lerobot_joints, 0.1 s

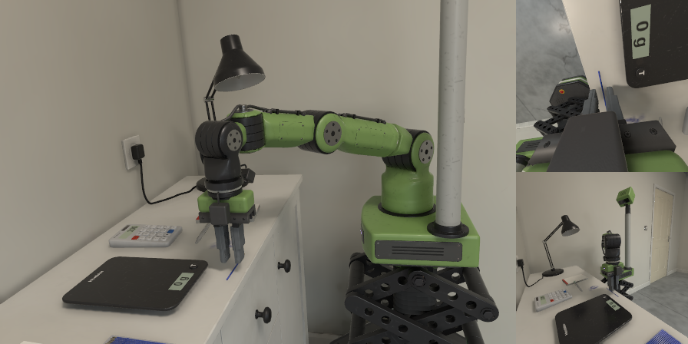R joints -51 66 0 25 -15 89 -23, 364 449 34, 0 0 -100, 100 -2 0, 18. Torso joints 53. Camera 94 1162 394, 27 -93 -26, -96 -25 -8
{"j1.pos": -50.6, "j2.pos": 66.1, "j3.pos": 0.0, "j4.pos": 24.5, "j5.pos": -15.2, "j6.pos": 89.4, "j7.pos": -22.9, "grip.pos": 19, "t1.pos": 53.2}

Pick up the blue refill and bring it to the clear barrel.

{"j1.pos": -50.5, "j2.pos": 66.0, "j3.pos": -0.6, "j4.pos": 26.0, "j5.pos": -16.7, "j6.pos": 87.9, "j7.pos": -21.8, "grip.pos": 19, "t1.pos": 54.0}
